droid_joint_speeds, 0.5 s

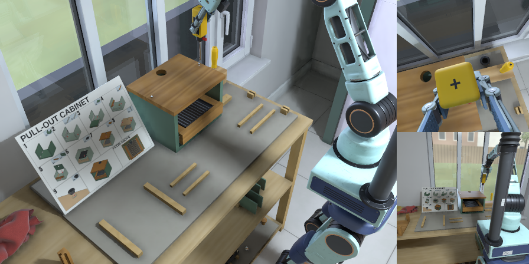R joints 10 31 2 73 4 47 -11, 723 -84 392, 49 -1 -87, 1 -100 1, 41. Torso joints 422. Base. Camera -153 956 1119, 47 -56 -68, -76 -64 0

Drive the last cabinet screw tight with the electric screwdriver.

[-0.03, 0.01, 0.00, 0.03, -0.01, -0.04, 0.03, 0.77, 0.000, 0.000, 0.000, 0.000]
